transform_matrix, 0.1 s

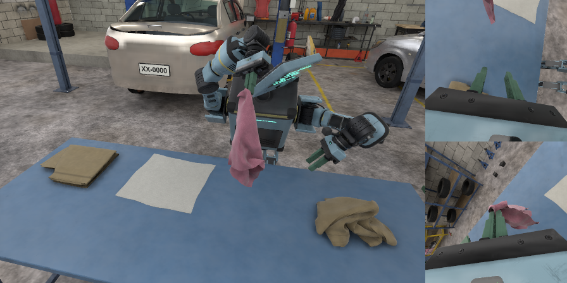R 613 -44 1306, 77 1 -64, -40 -78 -48, 3. L 561 212 1024, 3 -61 -79, -100 -6 1, 39. Base. Camera 1420 2 1588, -84 -17 -51, -21 98 2
right matrix: 0.506 -0.395 0.767 0.613 -0.621 -0.784 0.006 -0.044 0.598 -0.479 -0.642 1.306; gripper: 0.003
left matrix: 0.059 -0.998 0.027 0.561 -0.793 -0.063 -0.606 0.212 0.607 0.014 -0.795 1.024; gripper: 0.039
base: 0.000 0.000 0.000

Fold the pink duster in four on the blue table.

right matrix: 0.436 -0.473 0.766 0.613 -0.740 -0.672 0.006 -0.045 0.512 -0.570 -0.643 1.305; gripper: 0.000
left matrix: 0.021 -1.000 0.007 0.566 -0.765 -0.021 -0.644 0.211 0.644 0.008 -0.765 1.023
